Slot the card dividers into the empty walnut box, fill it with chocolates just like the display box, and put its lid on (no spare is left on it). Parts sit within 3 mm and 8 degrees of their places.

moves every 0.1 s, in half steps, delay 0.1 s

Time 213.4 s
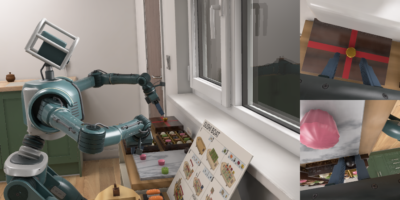C510 R477634666482574565403499475023e446589567 L510616783542591506515500401046e418567808

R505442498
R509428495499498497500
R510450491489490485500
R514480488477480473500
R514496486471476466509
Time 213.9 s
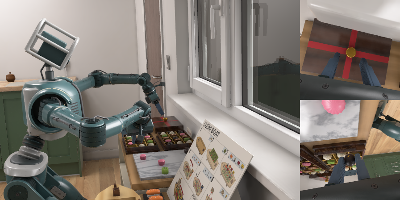C510 R479621664485579560405505470024e448583567 L510616783542591506515500401046e418567808

R517500485469474465509
R517500485469474465509
R519500486470474464500
R520500484470476464500
R520502484469476465500
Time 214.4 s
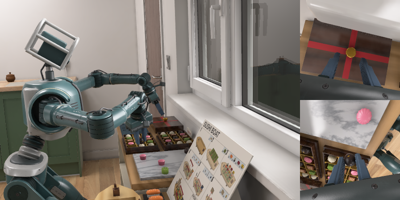C510 R484621660505595530422523442025e455577573 L510616783542591506515500401046e418567808

R521500485469474465500
R522500483469474465500e515480517
R522500483470476464500e512482514
R521498485470474464500e512484518
R521498487469474465500e512488518
